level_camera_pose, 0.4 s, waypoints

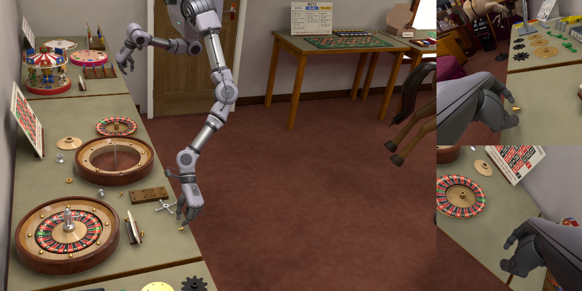R -416 849 2181, 23 93 30, -87 33 -36, 10, tips 15 29 124, 22 64 126, 5 44 74, -11 40 66, -27 38 59. L -45 1038 1214, -29 94 -18, -66 -6 75, 13, tips 15 -27 125, 22 -66 126, 5 -44 74, -11 -40 66, -27 -38 60. Base. Camera 1078, 4 50 86, 100 -9 0
R396712795523593530413533464010t500500500i500500500m500500500r500500500l500500500 L489760554471594482434494575013t500500500i500500500m500500500r500500500l500500500 B500500500

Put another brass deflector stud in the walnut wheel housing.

Ri501500500 L490765551472594482433494574013t501500500
